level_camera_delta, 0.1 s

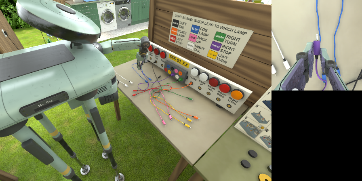R 29 638 997, -15 97 18, 92 7 38, 13. Base. Camera 1559, -1 68 73, 100 1 0

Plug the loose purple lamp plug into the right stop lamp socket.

R544500462500515499487
